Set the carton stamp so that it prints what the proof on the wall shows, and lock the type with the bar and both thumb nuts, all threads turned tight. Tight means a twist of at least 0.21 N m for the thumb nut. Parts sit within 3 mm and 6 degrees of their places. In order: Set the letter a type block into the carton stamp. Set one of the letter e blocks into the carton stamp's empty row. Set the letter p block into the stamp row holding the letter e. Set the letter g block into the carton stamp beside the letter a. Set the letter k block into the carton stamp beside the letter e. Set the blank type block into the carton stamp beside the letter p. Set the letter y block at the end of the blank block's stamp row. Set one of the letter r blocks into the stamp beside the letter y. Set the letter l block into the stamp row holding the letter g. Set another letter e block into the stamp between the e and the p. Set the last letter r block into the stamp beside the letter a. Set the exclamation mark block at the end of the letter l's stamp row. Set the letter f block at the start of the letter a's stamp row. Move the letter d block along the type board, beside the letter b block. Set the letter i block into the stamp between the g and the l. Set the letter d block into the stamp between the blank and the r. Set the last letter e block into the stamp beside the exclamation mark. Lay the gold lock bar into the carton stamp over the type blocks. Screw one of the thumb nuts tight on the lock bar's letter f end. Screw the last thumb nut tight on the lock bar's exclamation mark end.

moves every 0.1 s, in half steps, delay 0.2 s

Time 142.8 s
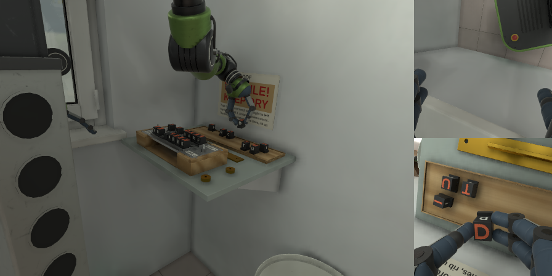C518 R528553472515596477413524544018t500483645i512518647m488518646e488494408 L394565428524594525434534433126t500575645i512426647m488426647e333478369

R392516573501482502500
R396518571501482502500
R416524557502486503500
R442526539501490502500
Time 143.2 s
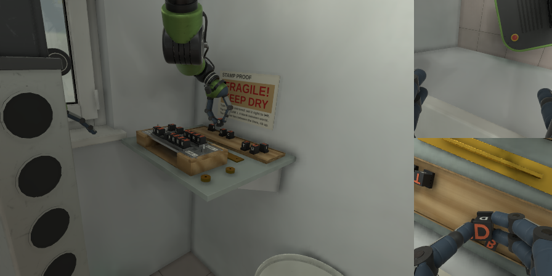C518 R509556485517596479409523533018t500483645i512518647m488518646e482489418 L394565428524594525434534433126t500575645i512426647m488426647e333478369

R469520519
R487510506
hold
hold
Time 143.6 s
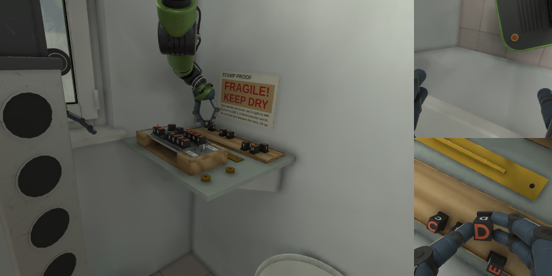C518 R501560491517596480407523529018t500483645i512518647m488518646e478485424 L394565428524594525434534433126t500575645i512426647m488426647e333478369

hold
hold
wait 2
R503500498
hold
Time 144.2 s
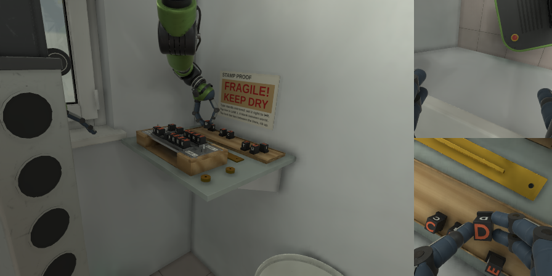C518 R501560491517597480407523529018t500483645i512518647m488518646e479485424 L394565428524594525434534433126t500575645i512426647m488426647e333478369

hold
R501498497
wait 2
R501518497502498503500
R503538498503496508500
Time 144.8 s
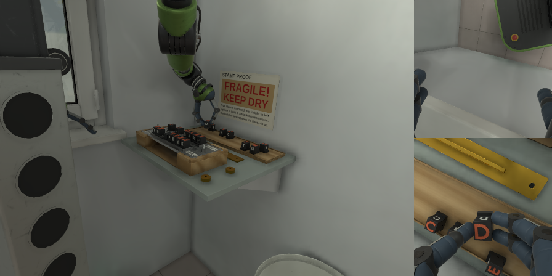C518 R502560491517597480407523529018t500483645i512518647m488518646e479485424 L394565428524594525434534433126t500575645i512426647m488426647e333478369

R503548498
R503544498502498506500
R502528499
hold
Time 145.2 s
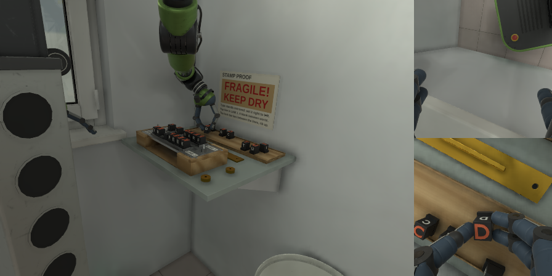C518 R502567491514597482406519528018t500483645i512518647m488518646e479483426 L394565428524594525434534433126t500575645i512426647m488426647e333478369

hold
hold
hold
R501502497t500503499i500497499m500498499
Rt500501500i500499500m500499500
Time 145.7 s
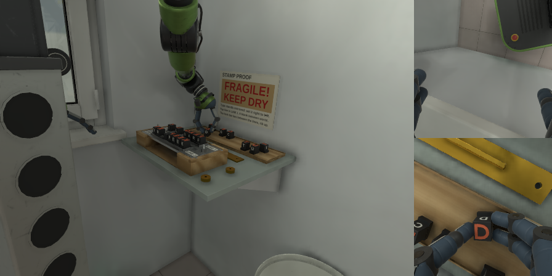C518 R502569491513597482406518528018t500483645i512518647m488517646e479483427 L394565428524594525434534433126t500575645i512426647m488426647e333478369

R501500497t500499500i500501500m500501500
R501494497t500498500i500503500m500503500
R501478497t500497500i500504500m500504500
R504458495501500502500t500496500i500505500m500505500
R518442483502504503500t500487500i500511500m500512500
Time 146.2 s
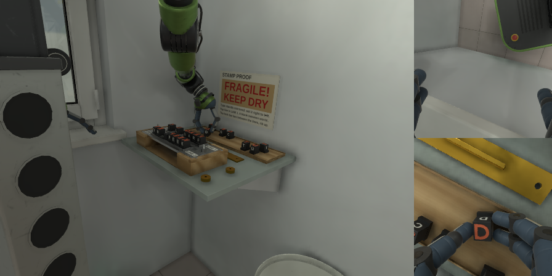C518 R502568491513597482406518528022t500481645i512520647m488520646e480483426 L394565428524594525434534433126t500575645i512426647m488426647e333478369

R536436468505512504500i500509500m500510500
R562454446506520505500
R583476429509526506500
R594496422510530508500
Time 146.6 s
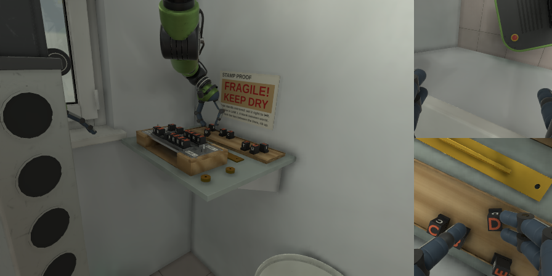C518 R507558487510598484407515533044t500469646i512530647m488530646e482490417 L394565428524594525434534433126t500575645i512426647m488426647e333478369

R598500419512532507500
R598502419512532507500
R596502418513532505500
R596502418512532504500
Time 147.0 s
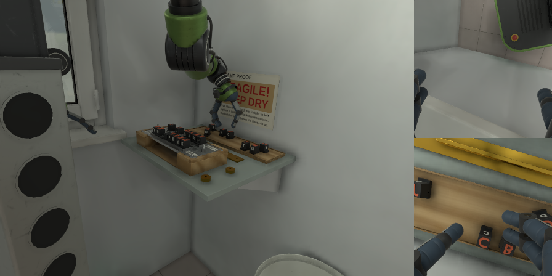C518 R524558474503599489414508551046t500468646i512531647m488531646e489496405 L394565428524594525434534433126t500575645i512426647m488426647e333478369

R596500418512532504500
R595500419512532504500
R591500424514530503500
R574502435511526502500
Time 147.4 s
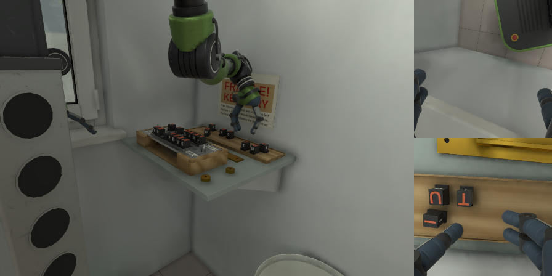C518 R541558460498600497426501567046t500468646i512531647m488531646e493499395 L394565427524594525434534433126t500575645i512426647m488426647e333478369

R557500452507518500500
R531500471504510499500
hold
hold
